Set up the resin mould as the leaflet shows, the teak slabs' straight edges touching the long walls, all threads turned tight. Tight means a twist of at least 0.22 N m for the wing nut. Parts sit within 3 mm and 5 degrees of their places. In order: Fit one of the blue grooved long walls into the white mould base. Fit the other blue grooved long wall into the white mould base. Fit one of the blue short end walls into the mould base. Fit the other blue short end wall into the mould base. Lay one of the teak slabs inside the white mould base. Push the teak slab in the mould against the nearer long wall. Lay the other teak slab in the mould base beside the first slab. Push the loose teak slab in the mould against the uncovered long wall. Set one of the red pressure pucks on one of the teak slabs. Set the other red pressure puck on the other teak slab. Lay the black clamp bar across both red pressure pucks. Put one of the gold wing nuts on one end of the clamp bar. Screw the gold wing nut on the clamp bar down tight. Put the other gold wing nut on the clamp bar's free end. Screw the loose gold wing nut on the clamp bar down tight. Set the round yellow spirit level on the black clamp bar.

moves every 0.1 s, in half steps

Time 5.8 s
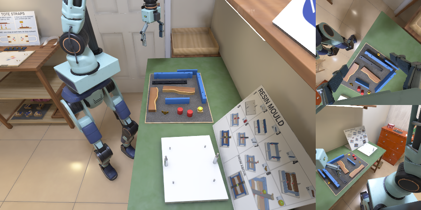C544 R487613508499600500566501575138e433498456

hold
B502498500
B507492500
B513484500
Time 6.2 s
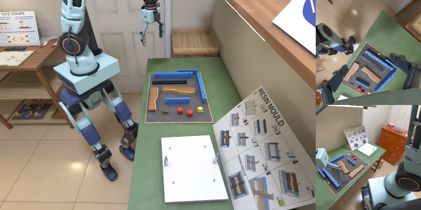C544 R487613505499600500566501575138e433498454

B519476500
B523471500
B526468501
B526469501
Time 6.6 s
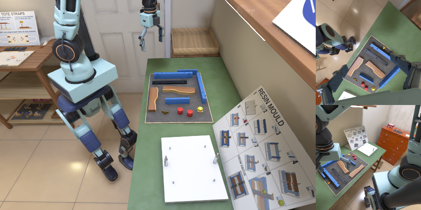C544 R486613489499600500566501575138e432498439

B523472500
B520476500
B514482500
B508490500
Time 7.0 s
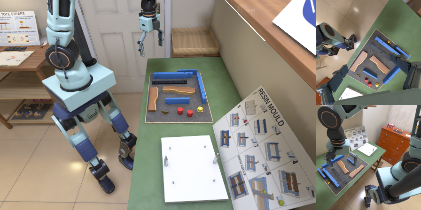C544 R486613476499600500566500575138e432498425

hold
hold
hold
hold
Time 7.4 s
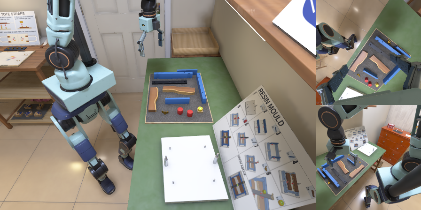C544 R486613477499600500566501575138e432498425

hold
hold
R520510498500506500460
R542522497500514500460
R566536495500522500460
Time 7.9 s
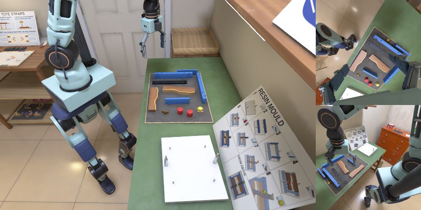C544 R490615476499600500569501572129e436500425

R581542494500528500460
R587546493502530499460
R589548492501530497460
R589548492501532497460
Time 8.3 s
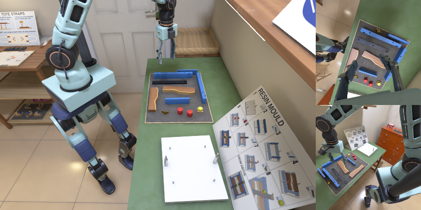C544 R508625475499600500583501555073e451509428

R591548495501532497468
R591548495501532497500
R592546492499532498500
R590546493501530497500
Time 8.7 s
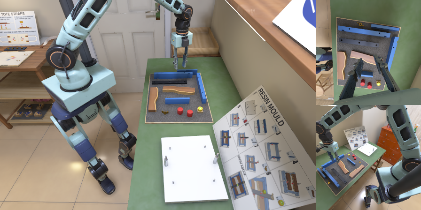C544 R528636474498600500594502534041e465522432

R590548493501530497500
R590548493501530497500
R588546494501530497500
R586546494500530496500
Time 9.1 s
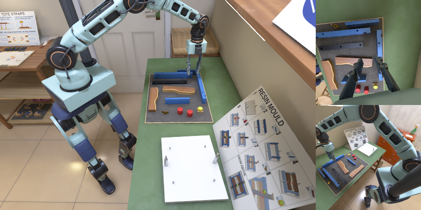C544 R547646472498600500599502511041e477540436

R578542493500528496500
R552538499501518497500
R525532500501508497500
R507518501
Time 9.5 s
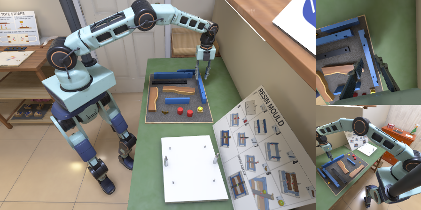C544 R559655471499600500600501497041e483556439

R503506501
hold
R500502500
hold
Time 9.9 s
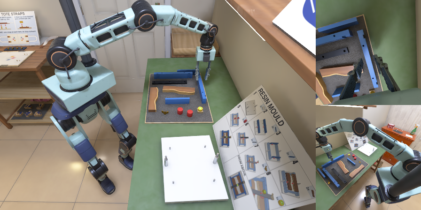C544 R559656472500600500600500497041e483556439

hold
hold
R497516504
R496532505
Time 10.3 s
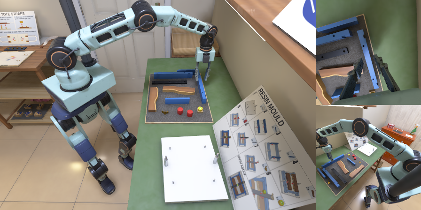C544 R559658472500600500600500497041e483556439

R496542505
R499540503
R500534500
R502520499
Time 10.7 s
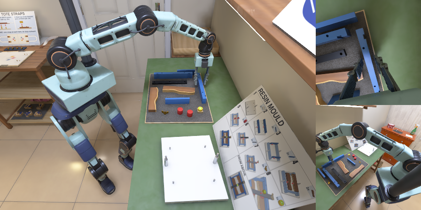C544 R559666472500600500600500497041e484561440

R500508500
hold
hold
R500500500500500500469
hold
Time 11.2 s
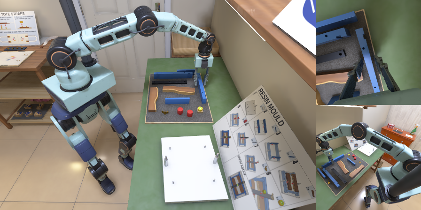C544 R558666472500600500600500497039e484561440

hold
hold
hold
hold
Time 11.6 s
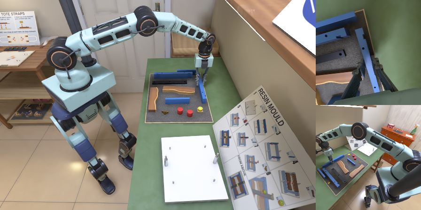C544 R558666472500600500600500497020e484562440

hold
hold
R500474500
R499444498
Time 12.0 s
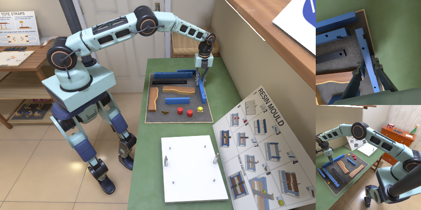C544 R558665472500600500600500497020e484560440

R499414494e489450485
R494400485
R482408460
R469430432
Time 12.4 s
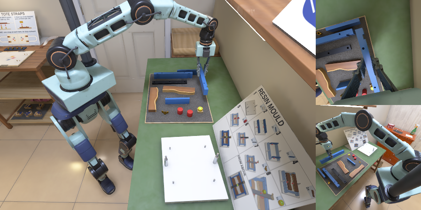C544 R557645468501600500600499497020e480546435

R464462410
R461486401499498503500
R459498397
R458498395
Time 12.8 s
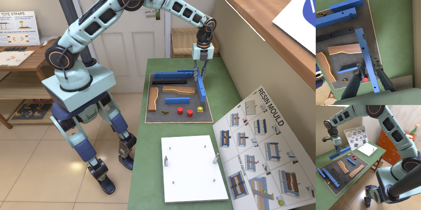C544 R549641448500600501600500498020e473531423

R455498395
R456498396498498501500e471464443
R457498398
R459498397
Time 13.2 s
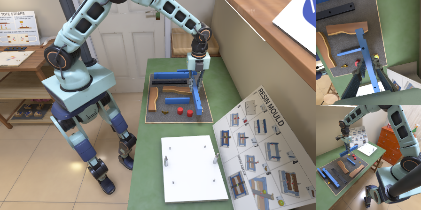C544 R539641425501600500600499499020e466522410

R459500397
R457500394498498501500
R457498398
R456498396
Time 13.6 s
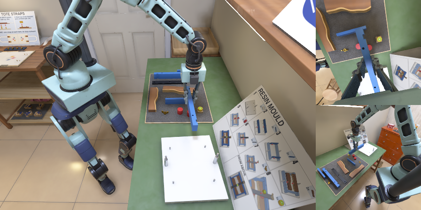C544 R530641402501600500600499500020e459517400

R456498396499498503500
R458500395e472492449
R458498395e470494450
R457498394498500501500e470496455
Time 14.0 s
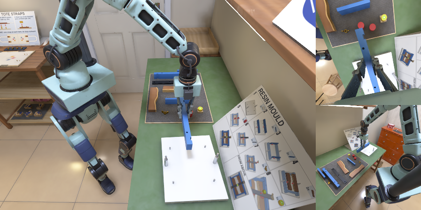C544 R521641380500600501600500501020e453515390

R455498395
R457500398498498501500
R457504398
R459514402
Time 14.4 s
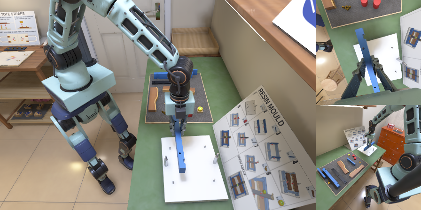C544 R512641357500600500600500502020e447515380

R469542423
R481566449
R489568476
R496548493497498499500
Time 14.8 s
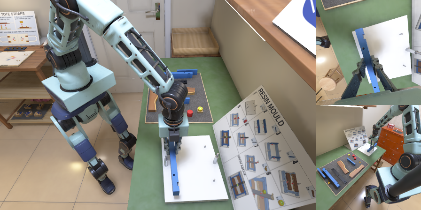C544 R507653345500600501600500502020e449522372

R501524502
R501506502
R500500500
hold
hold
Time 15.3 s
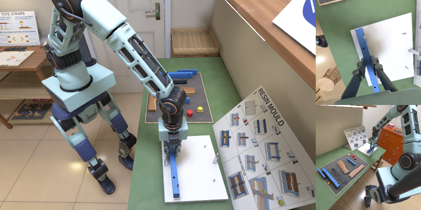C544 R507656345500600500600500503020e450524371

hold
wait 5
R499502503
R498506505
R498508505
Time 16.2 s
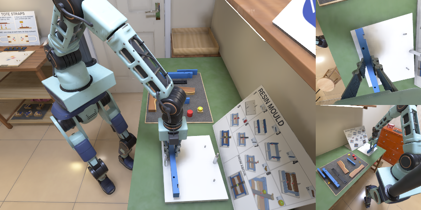C544 R507657346500600500600500503020e451524371

R498506505503500501500
R497506504
R498508501
R501510502
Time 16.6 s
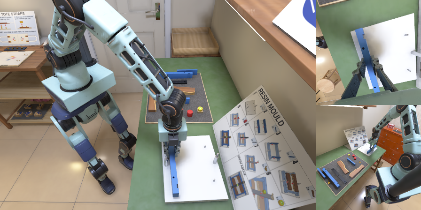C544 R506659346500600501600500503020e451525371

R498512501
R498510501
R498510501
R500510500
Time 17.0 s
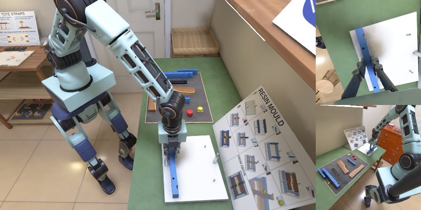C544 R506662346500600501600500503020e452526370

R500510500
R500506500
hold
R500500500
hold
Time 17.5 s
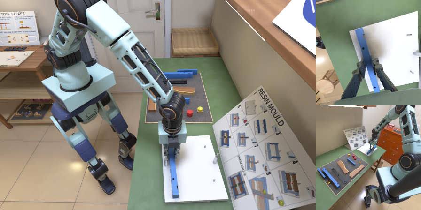C544 R506662346500600501600500503020e452527370

hold
hold
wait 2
R499500503500500500513
hold
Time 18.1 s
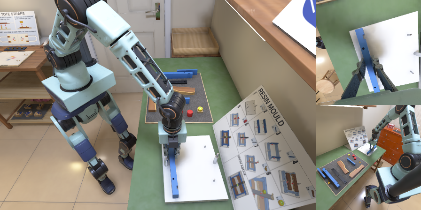C544 R506662347500600501600500503024e453527370

hold
hold
R502488499
R500466500
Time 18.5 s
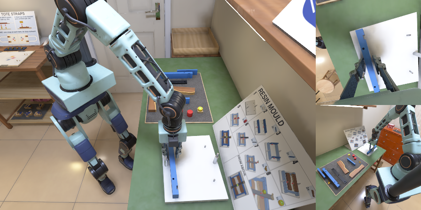C544 R507660347500600501600500503033e452526370

R500442509500498500496
R500424530500492500500
R502432556500484500500
R502458586500476500500
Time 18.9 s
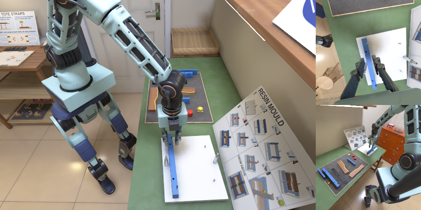C544 R507646355501600501599499511029e447517377

R503484604498472501500
R506496609501470502500
R506500609501470502500
R504502610500468500500
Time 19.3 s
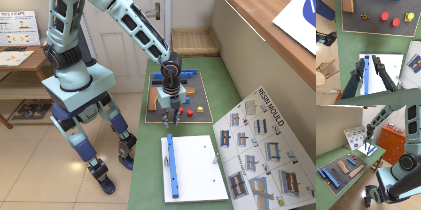C544 R507645379500600500594500533029e447512387

R504500610500468500500
R503500608501470502500
R505500607503470501500e509496529
R506500609502470499500e509498529
